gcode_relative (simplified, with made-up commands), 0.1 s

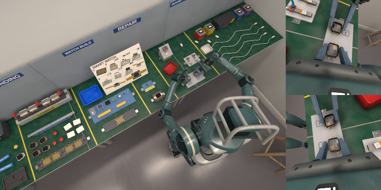R 536 -189 884, -12 62 -78, 99 17 -1, 38. L 522 -97 881, 8 -71 -69, -98 -17 7, 39. Base. Camera 72 469 2159, 33 -10 -94, -35 -94 -2

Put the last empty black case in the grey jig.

T1 G91 G1 X0.0 Y0.0 Z0.0 A0.0 B0.0 C0.0 S48.1
T2 G91 G1 X0.0 Y-0.1 Z-0.4 A0.1 B-0.1 C0.0 S53.7
